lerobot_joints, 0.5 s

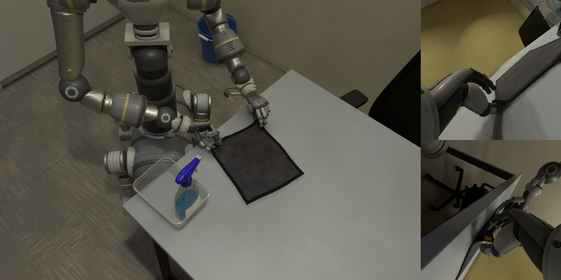R joints 28 12 -93 84 -20 -8 -34, 307 212 27, 73 57 -39, -66 74 -14, 31, tips 13 17 104, 20 61 105, 5 61 105, -8 34 53, -18 34 48. L joints -46 2 23 98 10 23 10, 210 397 24, 59 25 -77, -71 -29 -64, 27, tips 13 -20 104, 20 -59 105, 5 -59 105, -8 -34 55, -18 -33 49. Torso joints 311. Camera 1089 126 1119, -59 6 -80, 7 100 2
{"right_j1.pos": 28.5, "right_j2.pos": 12.4, "right_j3.pos": -93.0, "right_j4.pos": 84.2, "right_j5.pos": -20.3, "right_j6.pos": -8.1, "right_j7.pos": -34.1, "right_grip.pos": 38, "right_thumb_x.pos": 12.5, "right_thumb_y.pos": 17.4, "right_thumb_z.pos": 104.3, "right_index_x.pos": 19.9, "right_index_y.pos": 60.7, "right_index_z.pos": 105.2, "right_middle_x.pos": 5.4, "right_middle_y.pos": 61.3, "right_middle_z.pos": 105.2, "right_ring_x.pos": -8.3, "right_ring_y.pos": 34.3, "right_ring_z.pos": 53.5, "right_little_x.pos": -18.5, "right_little_y.pos": 33.8, "right_little_z.pos": 48.0, "left_j1.pos": -46.1, "left_j2.pos": 2.1, "left_j3.pos": 22.6, "left_j4.pos": 98.1, "left_j5.pos": 10.0, "left_j6.pos": 23.4, "left_j7.pos": 10.2, "left_grip.pos": 33, "left_thumb_x.pos": 12.9, "left_thumb_y.pos": -19.6, "left_thumb_z.pos": 104.1, "left_index_x.pos": 19.7, "left_index_y.pos": -59.0, "left_index_z.pos": 105.3, "left_middle_x.pos": 5.2, "left_middle_y.pos": -59.1, "left_middle_z.pos": 104.7, "left_ring_x.pos": -8.1, "left_ring_y.pos": -33.7, "left_ring_z.pos": 55.1, "left_little_x.pos": -17.9, "left_little_y.pos": -32.9, "left_little_z.pos": 48.8, "t1.pos": 311.3}

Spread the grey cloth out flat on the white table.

{"right_j1.pos": 26.9, "right_j2.pos": 18.1, "right_j3.pos": -92.7, "right_j4.pos": 90.6, "right_j5.pos": -21.4, "right_j6.pos": -9.0, "right_j7.pos": -34.8, "right_grip.pos": 39, "right_thumb_x.pos": 12.5, "right_thumb_y.pos": 16.3, "right_thumb_z.pos": 104.4, "right_index_x.pos": 19.9, "right_index_y.pos": 62.1, "right_index_z.pos": 105.2, "right_middle_x.pos": 5.4, "right_middle_y.pos": 62.3, "right_middle_z.pos": 105.2, "right_ring_x.pos": -8.2, "right_ring_y.pos": 33.3, "right_ring_z.pos": 55.4, "right_little_x.pos": -18.0, "right_little_y.pos": 33.3, "right_little_z.pos": 49.7, "left_j1.pos": -51.3, "left_j2.pos": 3.9, "left_j3.pos": 24.4, "left_j4.pos": 101.0, "left_j5.pos": 11.5, "left_j6.pos": 24.3, "left_j7.pos": 12.8, "left_grip.pos": 49, "left_thumb_x.pos": 12.8, "left_thumb_y.pos": -13.4, "left_thumb_z.pos": 104.9, "left_index_x.pos": 19.8, "left_index_y.pos": -65.9, "left_index_z.pos": 105.3, "left_middle_x.pos": 5.2, "left_middle_y.pos": -66.1, "left_middle_z.pos": 105.7, "left_ring_x.pos": -8.2, "left_ring_y.pos": -33.8, "left_ring_z.pos": 54.4, "left_little_x.pos": -17.9, "left_little_y.pos": -33.0, "left_little_z.pos": 50.4, "t1.pos": 311.3}
